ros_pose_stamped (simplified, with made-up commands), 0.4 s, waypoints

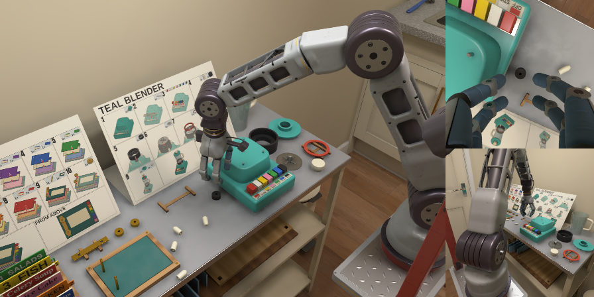R 788 271 112, 2 -10 -100, -43 90 -9, 37, tips 18 -26 146, 18 26 147, -18 26 146, -18 -26 146. Base. Camera 139 881 924, 56 -54 -63, -68 -73 2
pose: {position: {x: 0.7884, y: 0.2709, z: 0.1124}, orientation: {x: 0.222, y: -0.974, z: 0.048, w: 0.003}}
gripper: {position: 0.0367}
thumb: {thumb_x: 0.0181, thumb_y: -0.0264, thumb_z: 0.1465}
index: {index_x: 0.0184, index_y: 0.0262, index_z: 0.1465}
middle: {middle_x: -0.0184, middle_y: 0.0263, middle_z: 0.1463}
ring: {ring_x: -0.0184, ring_y: -0.0258, ring_z: 0.1463}
base: {forward: 0.0000, left: 0.0000, turn_left: 0.000}

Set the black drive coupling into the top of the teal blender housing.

pose: {position: {x: 0.7994, y: 0.2816, z: 0.0686}, orientation: {x: 0.533, y: -0.846, z: 0.008, w: 0.003}}
gripper: {position: 0.0368}
thumb: {thumb_x: 0.0181, thumb_y: -0.0265, thumb_z: 0.1464}
index: {index_x: 0.0184, index_y: 0.0266, index_z: 0.1465}
middle: {middle_x: -0.0184, middle_y: 0.0267, middle_z: 0.1462}
ring: {ring_x: -0.0184, ring_y: -0.0256, ring_z: 0.1463}
base: {forward: 0.0001, left: 0.0000, turn_left: 0.000}
